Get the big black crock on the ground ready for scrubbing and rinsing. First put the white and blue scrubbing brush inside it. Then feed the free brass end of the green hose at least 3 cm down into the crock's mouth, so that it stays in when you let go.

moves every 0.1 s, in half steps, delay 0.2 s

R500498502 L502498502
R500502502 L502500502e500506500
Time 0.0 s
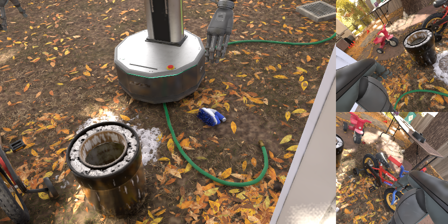C543 R308641567500600500460500408114t518487647i525624648m505625649r485625645l467623622e299630663 L536660506500600500540500592114t518513647i525376648m505376649r485375645l467377622e619579567

R500508502e502512498 L502508502e500514500
R500518502e502522498 L500518502e500524500
R500530502e502534498 L500530502e500536500
R500540500e502546498 L500540502e500546500
R500552500e502556498 L500550502e503566504
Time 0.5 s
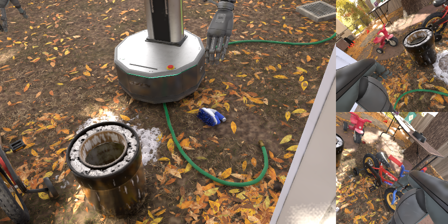C543 R308644567500600500460500408114t518487647i525624648m505625649r485625645l467623622e299632663 L536663506500600500540500592114t518513647i525376648m505376649r485375645l467377622e619582567

R500562500e504564499 L500560502e507592507
R500564502e504566501 L500564502e507602507
R500560502e504562499 L500560502e505584503
R500558502e502560498 L500556502e502572502
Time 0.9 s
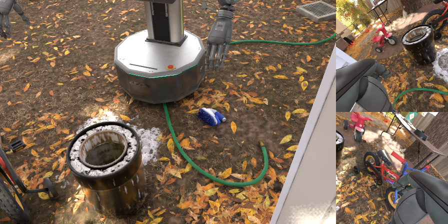C543 R308653567500600500460500408114t518487647i525624648m505625649r485625645l467623622e299639663 L536672506500600500540500592114t518513647i525376648m505376649r485375645l467377622e620590568

R500556502e502560498 L500554502e500564500
R500554502e502560498 L500554502e500562500
R500554502e502558498 L502554502e500560500
R500550500e502556498 L502552502e500556500
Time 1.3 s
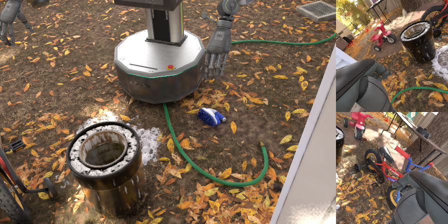C543 R308664567500600500460500408114t518487647i525624648m505625649r485625645l467623622e300652663 L536683506500600500540500592114t518513647i525376648m505376649r485375645l467377622e621606568

R500550500e502554498 L502548502e500550500
R500548500e502552498 L500546500e500552500
R500550502e502554498 L500548500e500558500
R500550502e500554498 L500550500e500554500
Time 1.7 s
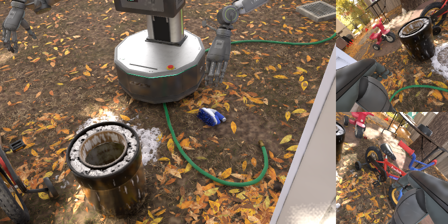C543 R308672567500600500460500408114t518487647i525624648m505625649r485625645l467623622e300659663 L536691506500600500540500592114t518513647i525376648m505376649r485375645l467377622e621613568

R500554502e502558498 L502556502e500564502
R500552502e500556498 L502552502e500556500
R500552502e502556498 L500552502e500558500
R500552500e502556498 L500552502e500558500
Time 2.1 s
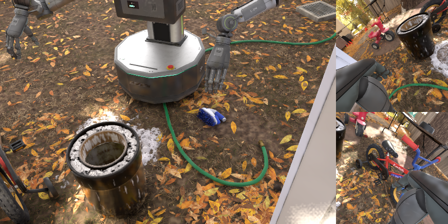C543 R308681567500600500460500408114t518487647i525624648m505625649r485625645l467623622e300668663 L536700506500600500540500592114t518513647i525376648m505376649r485375645l467377622e620621568

R500552500e500556498 L500552502e500556500
R500552500e502556498 L500552502e500554500
R500552502e500556498 L500552502e500556500
R500554502e502558500 L500554502e500560500
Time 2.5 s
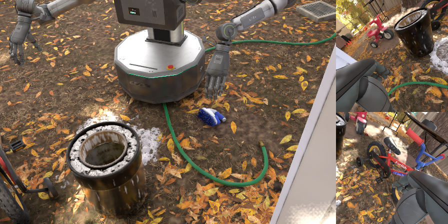C543 R308690567500600500460500408114t518487647i525624648m505625649r485625645l467623622e300677663 L536709506500600500540500592114t518513647i525376648m505376649r485375645l467377622e621631568

R500554502e502558498 L500552500e500558500
R500550500e500554498 L502548500e498542498
R500542500e497548496 L502540500e493516493
R500530500e497536496 L502530502e493502493
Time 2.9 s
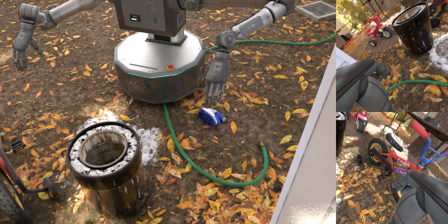C543 R308699567500600500460500408114t518487647i525624648m505625649r485625645l467623622e300686663 L536718506500600500540500592114t518513647i525376648m505376649r485375645l467377622e620640568

R500518502 L500516502e495500495
L500506502e498504498
hold
hold
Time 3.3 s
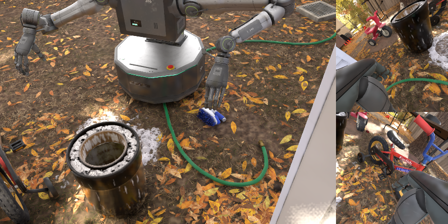C543 R308704567500600500460500408114t518487647i525624648m505625649r485625645l467623622e299693663 L536723506500600500540500592114t518513647i525376648m505376649r485375645l467377622e619641567

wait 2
Lr500502500
Li501500500m501500500r500523500l501509504
Li503500500m502500500r501561483l504542506
Lm502500500r503573448l508572483
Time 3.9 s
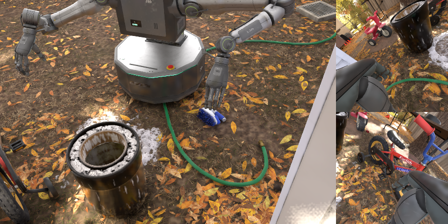C543 R308704567500600500460500408114t518487647i525624648m505625649r485625645l467623622e299693663 L536723506500600500540500592114t518513647i525376648m505376649r485375645l467377622e619642567

Lm502500500r503549438l507564449
Lr502517458l504533448
Ll500503468
Lr500500497l501499492
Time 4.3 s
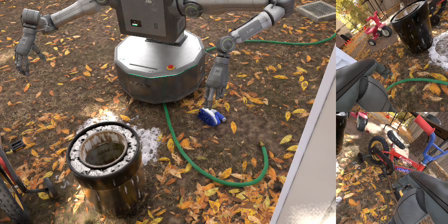C543 R308705567500600500460500408114t518487647i525624648m505625649r485625645l467623622e299693663 L536723506500600500540500592114t518513647i528376648m507376649r488453589l474455592e619642567

L502500502t500498501i500504501m500502500r500499495l501499495
L503512504494504501500t500495501i500508501m500505500r500499495l501500496
L503528506490510500500t500492501i500510500m500508500
L504550513482516501500t500490501i500510500m500510500l500500499
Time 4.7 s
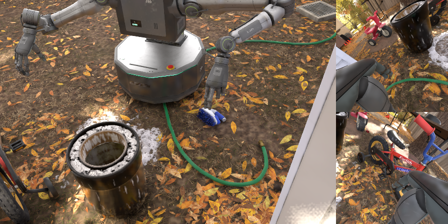C543 R308705567500600500460500408114t518487647i525624648m505625649r485625645l467623622e299693663 L536724506500600500540500592114t518512647i528378649m508377649r488453581l475454573e620642567

L505566519476520500500t500490500i500510500m500511500
L505578528469522499500i500505500m500511500
L504584536465524498500i500504500m500510500
L503584544463522496500t500499498i500504500m500505500
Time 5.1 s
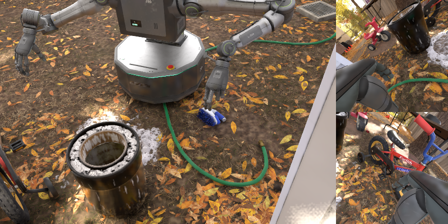C543 R308705567500600500460500408114t518487647i525624648m505625649r485625645l467623622e299693663 L537731507500600492547508588095t518502650i528390649m508387649r488452579l475453571e623654573

L505582552463522494500t500497500i500504500m500503500
L502578562464520494500t500494500
L500576573466518491500t500494500
L496574586468516491500t500497500i500501500m500502500
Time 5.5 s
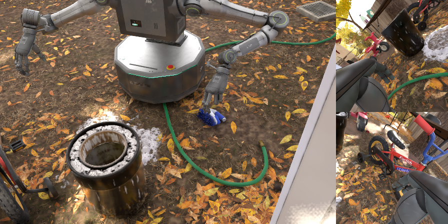C543 R308705567500600500460500408114t518487647i525624648m505625649r485625645l467623622e299693663 L537745512499596471559524577083t518497648i528396649m507396649r488452579l475454571e624683593

L494574598472516490500t500490500i500506500m500506499r500499497l500500498
L491568607476516490500t500497500i500501500m500501500r500500499l501500500
L490558611482514489500t500501500m500498500r500500501l500500501
L490546613486510488500t500504500l500500501
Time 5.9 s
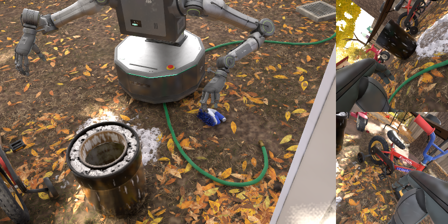C543 R308705567500600500460500408114t518487647i525624648m505625649r485625645l467623622e299693663 L537759527499588452569535564070t518488648i528400649m507400649r488452577l475453570e613708632

L492538611489508486500i500498500r500500501
L493530607493506485500t500501500
L494524600497504484500
L494520584502502486500
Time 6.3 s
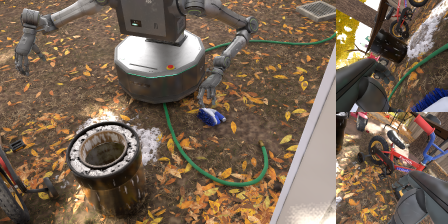C543 R308705567500600500460500408114t518487647i525624648m505625649r485625645l467623622e299693663 L536766544503583444574536557075t518491648i528398649m507397649r488452579l475453571e603712654

L494518562502502488500
L496516537503502491500
hold
hold
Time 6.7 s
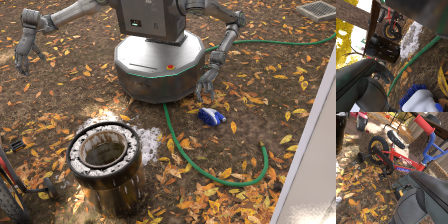C543 R308705567500600500460500408114t518487647i525624648m505625649r485625645l467623622e299693663 L535770559510581442578529555076t518491648i528397649m507397649r488452579l475453571e588711676

hold
hold
L500502500
L499516494
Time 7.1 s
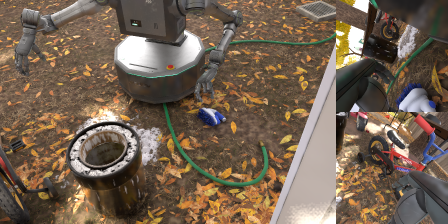C543 R308705567500600500460500408114t518487647i525624648m505625649r485625645l467623622e299693663 L535771561511581443579528555076t518491648i528397649m507397649r488452579l475453571e587711676

L500532486500502502500
L498552478
L496566476500504502500
L494568475
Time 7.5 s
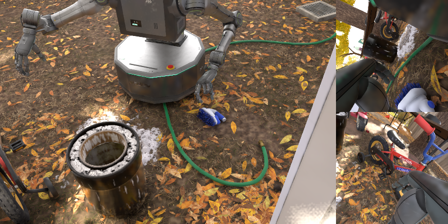C543 R308705567500600500460500408114t518487647i525624648m505625649r485625645l467623622e299693663 L535773560511582443579528555076t518491648i528397649m507397649r488452579l475453571e586713676

L494562477t500498500i500501500m500502500
L495552481t500495500i500505500m500505500
L496540487t500491500i500508500m500508500
L499526492t500489500i500510500m500510500
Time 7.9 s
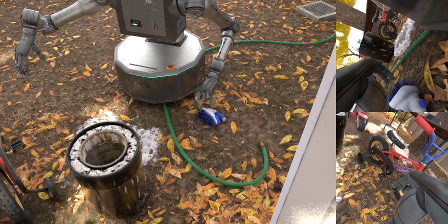C543 R308705567500600500460500408114t518487647i525624648m505625649r485625645l467623622e299693663 L534784556509582443580528553076t518491648i528397649m507397649r488452579l474453571e582721672

Lt500501500i500511500m500511500
Lt501500500i501500500m500499500
Lt501488499i500503499m500503499r500500498l500500498
Lt502475497i499507499m500506498r500500496l501500497
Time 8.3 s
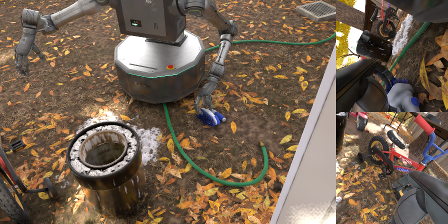C543 R308705567500600500460500408114t518487647i525624648m505625649r485625645l467623622e299693663 L533789554509582443580528553062t517486648i528405649m507406649r488452579l475453571e580724670

Lt503469495i499513498m500513497
L500500500t503472495i499514498r500500496l501499497
Lt503471495i499516498m500515497r500500497l501499497
L497490496r500500497
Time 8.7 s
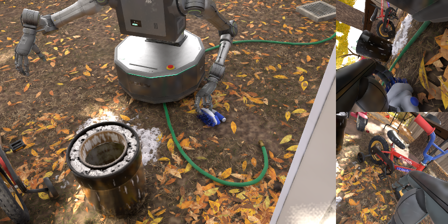C543 R308705567500600500460500408114t518487647i525624648m505625649r485625645l467623622e299693663 L534789554509582443580528553061t517484648i528404649m508405649r488452576l475453568e580724670

L497470492499502504500t504471495m499515497r500499497l500499497
L488446476498504511500
L474424456497506517500t502470494r500499497l500500497
L459414434498506523500m500513497r500499497l500499497
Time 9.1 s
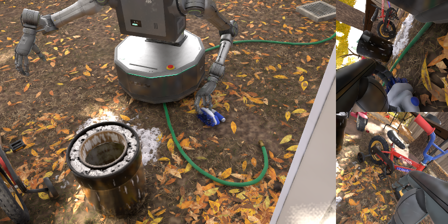C543 R308705567500600500460500408114t518487647i525624648m505625649r485625645l467623622e299693663 L533787553508582443580529553060t519484648i528405649m508406649r489452572l475452564e580724670

L446412418501506528500
L440414409505506530500r499499498
L435416403507504529500
L433416402509504529500
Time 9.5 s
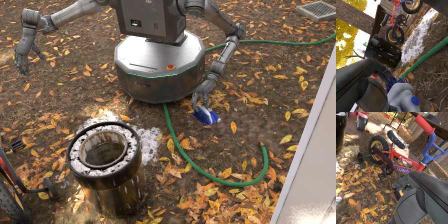C543 R308705567500600500460500408114t518487647i525624648m505625649r485625645l467623622e299693663 L524772540493582444576541550060t519484648i528405649m508406649r488451568l474451561e592725653

L433416402509502527500r500498499
L433414404510502525500
L434412406510502523500
L434410408512502522500
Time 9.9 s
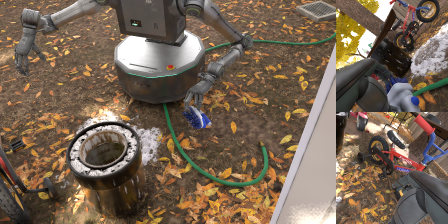C543 R308705567500600500460500408114t518487647i525624648m505625649r485625645l467623622e299693663 L513760526480583448571549551060t519484648i528405649m508406649r488450567l474451561e595730634

L436406407512500520500
L436404409511498518500
L439402411513498516500
L441400413513496516500
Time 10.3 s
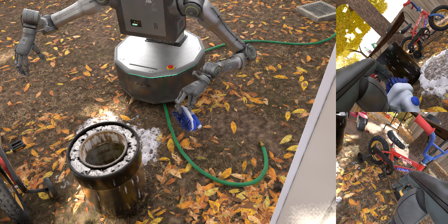C543 R308705567500600500460500408114t518487647i525624648m505625649r485625645l467623622e299693663 L501745510469584455565553555060t519484648i528405649m508406649r488449567l474451561e595733608

L443398412512496514500
L443396414512494514500
L443394416512494514500
L443392416514494514500
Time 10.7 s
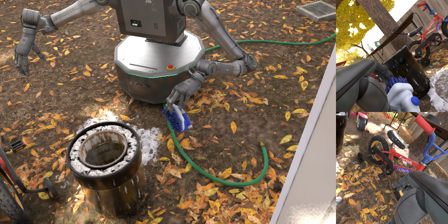C543 R308705567500600500460500408114t518487647i525624648m505625649r485625645l467623622e299693663 L491729496463584461559554560060t519484648i528405649m508406649r488449567l474451561e590732581

L444390418514494512500
L446390418514494512500
L446390420516494513500
L444392418516494513500
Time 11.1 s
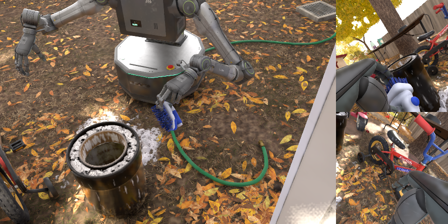C543 R308705567500600500460500408114t518487647i525624648m505625649r485625645l467623622e299693663 L481711482458585468553552567060t519484648i528405649m508406649r488449567l474451561e580727556

L440394419519494515500
L438396417519494515500
L436400417521494517500
L429406416523496518500
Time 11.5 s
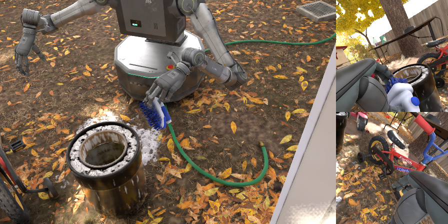C543 R308705567500600500460500408114t518487647i525624648m505625649r485625645l467623622e299693663 L470694468452584476547548574060t518484648i528405649m508406649r488449567l474451561e567718535

L423412414526496520500
L416424411528496520500
L410438408530496521500
L403460407532494521500
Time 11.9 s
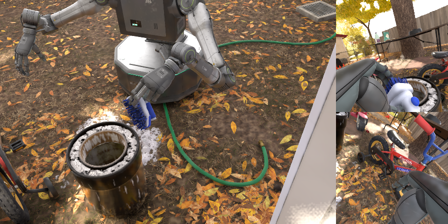C543 R308705567500600500460500408114t518487647i525624648m505625649r485625645l467623622e299693663 L458678454444582487541541582060t518484648i528405649m508406649r488449567l474451561e549708519

L397482408532494519500
L392508413533492517500
L391534417533490515500
L399556428530488511500
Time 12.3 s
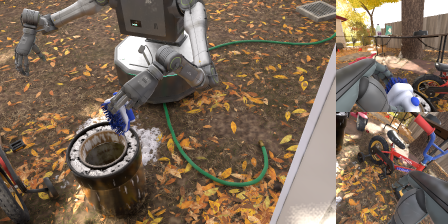C543 R308705567500600500460500408114t518487647i525624648m505625649r485625645l467623622e299693663 L438672437434575503534526590060t518484648i528405649m508406649r488449567l474451561e523696508

L411572440526488508500
L432572457521488505500
L453564471514490502500
L475546484508492501500
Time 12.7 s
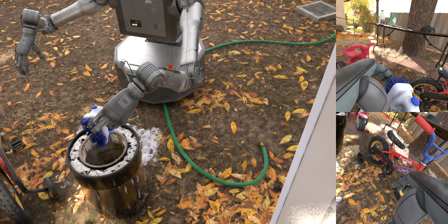C543 R308705567500600500460500408114t518487647i525624648m505625649r485625645l467623622e299693663 L423680428431571512529513595060t518484648i528405649m508406649r488449567l474451561e509692507

L490526491
hold
hold
L502500500
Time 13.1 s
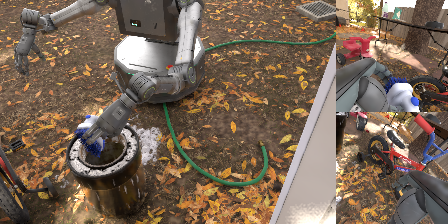C543 R308705567500600500460500408114t518487647i525624648m505625649r485625645l467623622e299693663 L418687425430570513526507596060t518484648i528405649m508406649r488449567l474451561e503692508

hold
L502502502
L503514504495498497500
L501530508490494491500
L502544510486490486500
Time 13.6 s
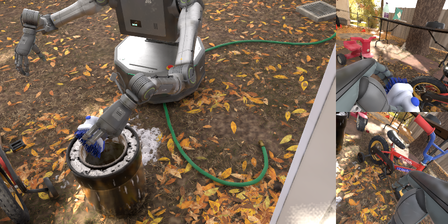C543 R308705567500600500460500408114t518487647i525624648m505625649r485625645l467623622e299693663 L418688425430570513525508596060t518484648i528405649m508406649r488449567l474451561e502693508

L500550512483488483500
L500552512483490481500
L500552510484494478500
L498552511484498478500
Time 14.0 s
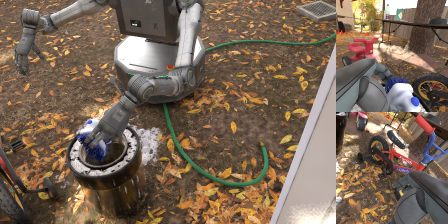C543 R308705567500600500460500408114t518487647i525624648m505625649r485625645l467623622e299693663 L418694426434575505521513597060t518484648i528405649m508406649r488449567l474451561e501699511

L497550509484502478500
L497550509486504478500
L497550507488504478500
L495548507488506478500
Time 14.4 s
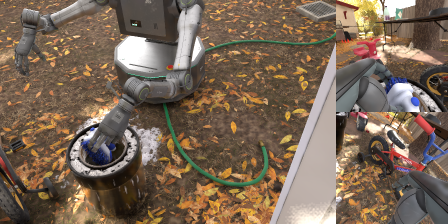C543 R308705567500600500460500408114t518487647i525624648m505625649r485625645l467623622e299693663 L418704427444583495521520596060t518484648i528405649m508406649r488449567l474451561e498706515

L495548507490506477500
L497546505490506477500
L497546505492506477500
L497546505494506477500
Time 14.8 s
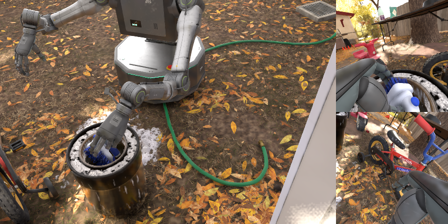C543 R308705567500600500460500408114t518487647i525624648m505625649r485625645l467623622e299693663 L418713428455589491527523593060t518484648i528405649m508406649r488449567l474451561e495710519

L497546505496506476500
L495544507498506476500
L497542505498506476500
L497542505500508478500
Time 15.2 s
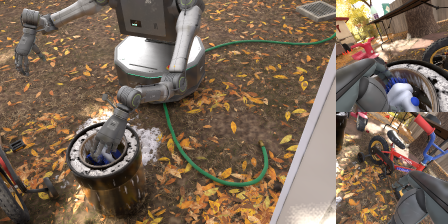C543 R308705567500600500460500408114t518487647i525624648m505625649r485625645l467623622e299693663 L418723429469594489534522591060t518484648i528405649m508406649r488449567l474451561e491712521

L497542505502508477500
L497540505507508479500
L497538505507506479500
L497536505509506480500
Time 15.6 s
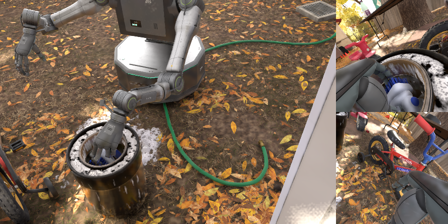C543 R308705567500600500460500408114t518487647i525624648m505625649r485625645l467623622e299693663 L418731429482598490541517590060t518484648i528405649m508406649r488449567l474451561e487711522

L497536507509506480500
L497534505511506482500
L497532505512506484500
L497530505513506484500
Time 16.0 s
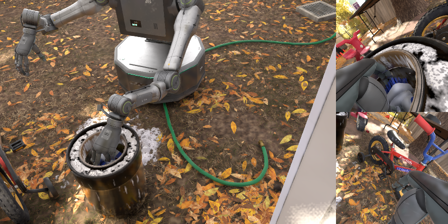C543 R308705567500600500460500408114t518487647i525624648m505625649r485625645l467623622e299693663 L418738430493600496546507589060t518484648i528405649m508406649r488449567l474451561e483707521

L499530504513506484500
L499524504514504486500
L499520504512504490500t502477496i499511499m500511497
L499512504509502492500t501492499i500504500m500504499
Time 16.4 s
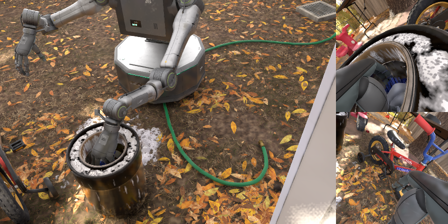C543 R308705567500600500460500408114t518487647i525624648m505625649r485625645l467623622e299693663 L418744431503600504549495587060t518484648i528405649m508406649r488449567l474451561e478700519

Lt500501500i500499500m500499500
hold
Li500499500m500499500
Lt500502500i500497500m500498500r500501502l500501502
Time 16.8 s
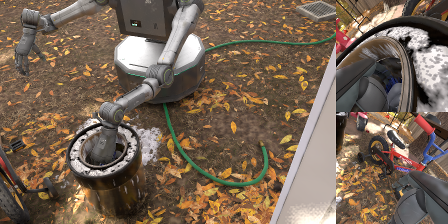C543 R308705567500600500460500408114t518487647i525624648m505625649r485625645l467623622e299693663 L418746432508599508550489586063t518486648i529404649m508405649r488449567l474451561e477697518

Lt500505500i500494500m500494500r500502505l500502504
Lt500506500i500494500m500493500r500501504
Lt500504500i500497500r500502507l501502506
Ll501501505
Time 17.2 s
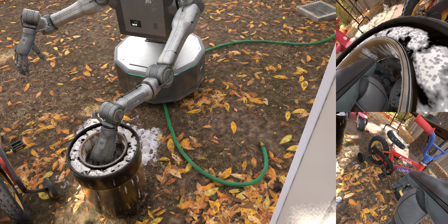C543 R308705567500600500460500408114t518487647i525624648m505625649r485625645l467623622e299693663 L418746432508599508550489586069t518488648i529400649m508401649r488451570l474452564e476697518

Lr500501506l501500504
Lr500500502l500500502
Lr500500502l500500502
hold
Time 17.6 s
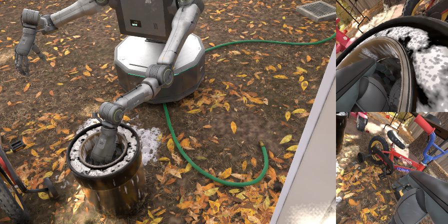C543 R308705567500600500460500408114t518487647i525624648m505625649r485625645l467623622e299693663 L418746432508599508550489586075t518491648i529398649m508398649r488452577l475453569e476697518

hold
hold
hold
L502496502
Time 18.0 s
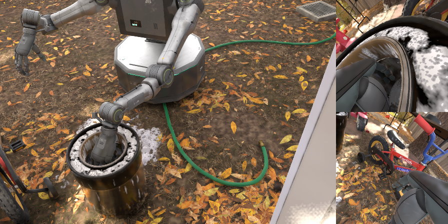C543 R308705567500600500460500408114t518487647i525624648m505625649r485625645l467623622e299693663 L418746432508599508550489586075t518491648i529398649m508398649r488452578l474454571e476697518

hold
hold
hold
L505478503
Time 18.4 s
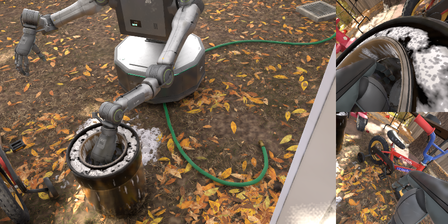C543 R308705567500600500460500408114t518487647i525624648m505625649r485625645l467623622e299693663 L418746432508599508550489586075t518491648i529398649m508398649r488452578l474454571e477697518

L507458507
L510430511
L510414511
L510400509
